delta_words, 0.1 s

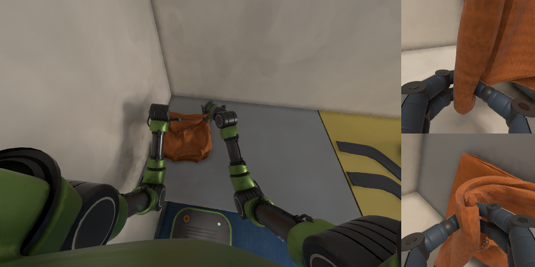R 23 623 548, -26 84 47, 39 54 -75, 5, tips 0 -11 143, 12 11 145, -12 11 145. L -197 623 557, -10 52 85, -7 85 -53, 2, tips 0 9 142, 12 -11 145, -12 -9 144. Base. Head 8 56. Camera 814, 0 83 56, 100 0 0

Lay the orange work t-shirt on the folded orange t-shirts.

R down 4 away 5 tipaway 0 close 5t500524486i500480491m500480491 L down 4 away 5 tipaway 0 close 1t500477486i500520491m500518491 B500500500
